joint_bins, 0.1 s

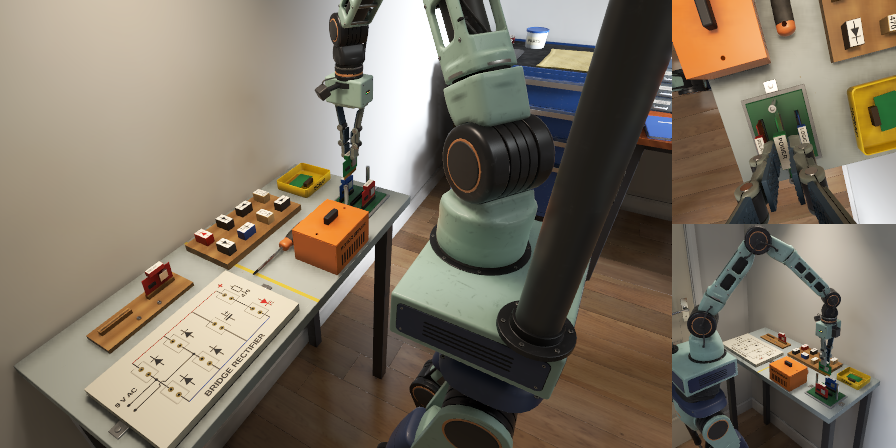R joints 36 31 0 103 0 46 -126, 431 -285 172, 1 0 -100, 100 1 1, 12. Torso joints 422. Base. Camera -75 551 655, 45 -67 -59, -85 -53 -4

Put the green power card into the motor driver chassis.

131 134 128 128 128 123 125 0 128 128 128 128
